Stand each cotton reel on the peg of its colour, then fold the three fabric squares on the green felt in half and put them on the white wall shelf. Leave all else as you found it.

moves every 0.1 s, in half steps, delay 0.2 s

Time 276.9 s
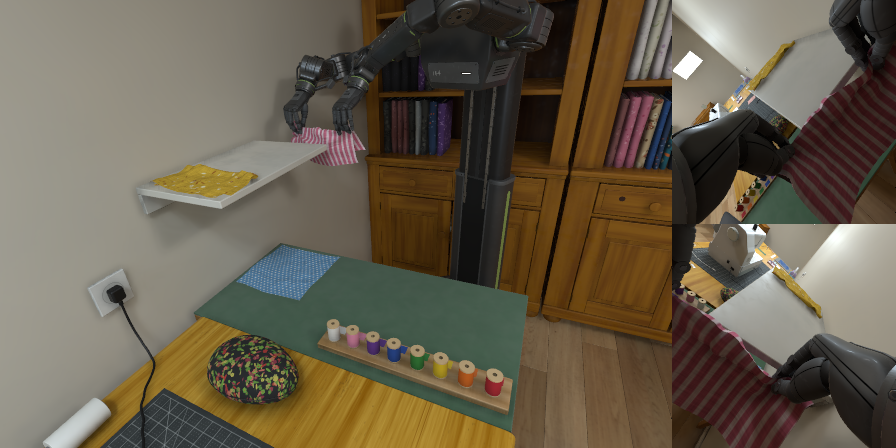C527 R464560543497600496439495421000t513534605i518542606m503541607r489538602l477540591e499524636 L499558522497600497570505571000t520454599i517448607m504468601r489461602l476460592e570484494

R434494523499506501500 L441496527500512503500e476560524
R434496514 L440498514498512504500e479562522
R442498505499504501500 L445500505498512504500e484560518
R450500499499504501500 L453500497498510504500e485554516
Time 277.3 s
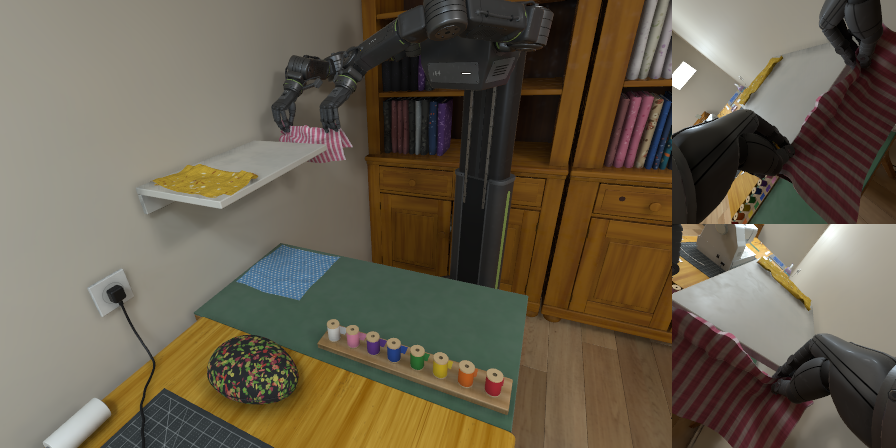C527 R454559548497600495437494423000t513534605i518542606m503541607r489538602l477540591e499522637 L490557528496600496575505566000t520454599i517448607m504468601r489461602l476460592e566491499

R462498494 L465502494499508501500e489546515
R473498495 L475500493e492536512
R486498497500502503500 Le495524510
L494498497500502503500
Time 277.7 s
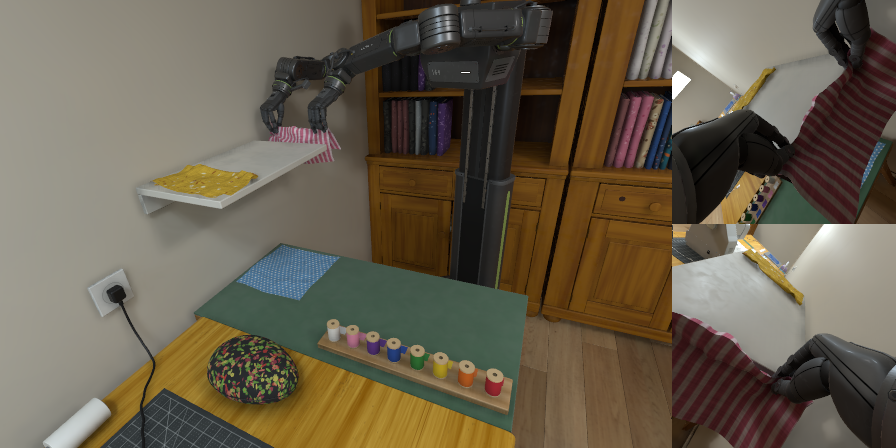C527 R445559548496600495435494424000t513534605i518542606m503541607r489538602l477540591e498522634 L481557528495600496578507562000t520454599i517448607m504468601r489461602l476460592e564499501

hold
hold
hold
hold
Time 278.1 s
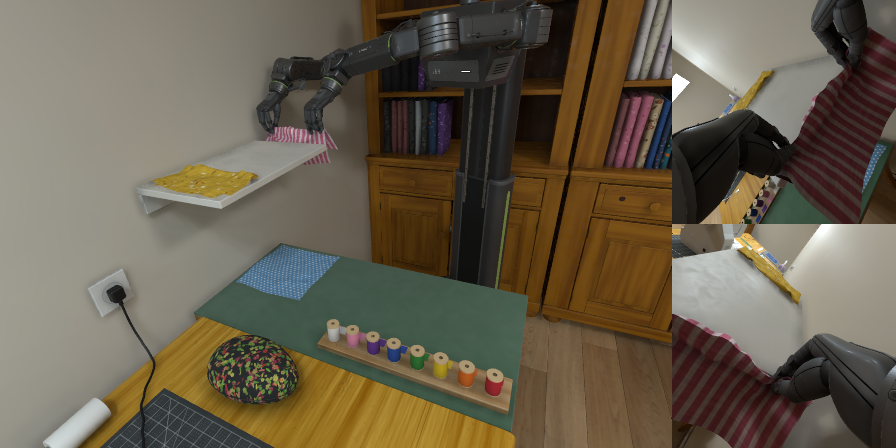C527 R443559548495600495435493424000t513534605i518542606m503541607r489538602l477540591e498521632 L479558528495600495579507561000t520454599i517448607m504468601r489461602l476460592e563502502

hold
R504496499
L507496499
hold
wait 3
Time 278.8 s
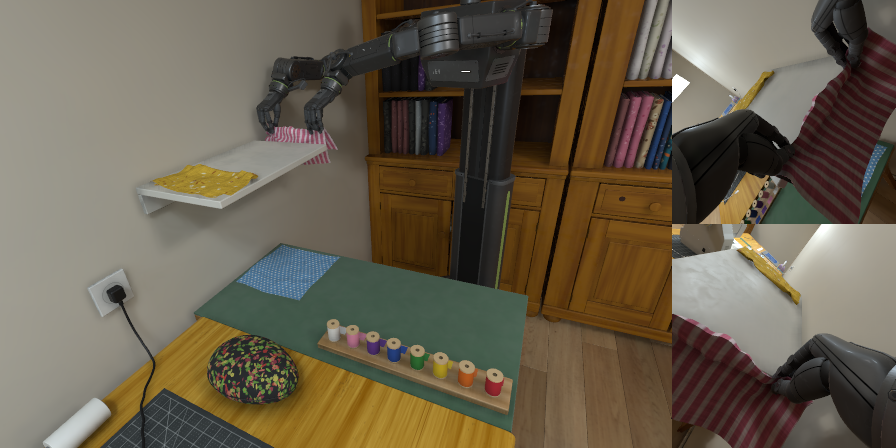C527 R443559548495600495435493424000t513534605i518542606m503541607r489538602l477540591e498521632 L479558528494600496579507561000t520454599i517448607m504468601r489461602l476460592e563502501

R503498494 L502500496
R500498489e500502489 L499500490e499514501
R495498480 L494502481e500522500
R490500471 L490502471e503522497
R486500464 L486504461e500522497
